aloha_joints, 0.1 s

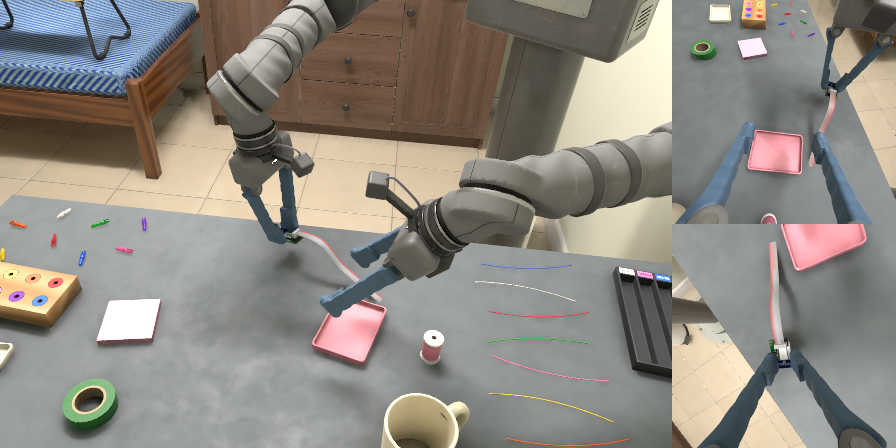R joints 70 8 -65 38 107 -110 -38, 669 -109 52, -12 14 -98, 98 18 -10, 19. L joints 67 25 -67 58 115 -71 149, 718 79 100, 21 -61 -77, -95 -32 -1, 89. Camera 1134 410 629, -59 -51 -63, -67 74 3
[1.165, 0.429, -1.176, 1.008, 2.004, -1.240, 2.603, 0.72, 1.229, 0.146, -1.134, 0.669, 1.868, -1.921, -0.667, 0.16]

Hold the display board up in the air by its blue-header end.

[1.249, 0.443, -1.202, 1.102, 2.067, -1.320, 2.705, 0.48, 1.223, 0.189, -1.048, 0.690, 1.988, -1.953, -0.709, 0.00]
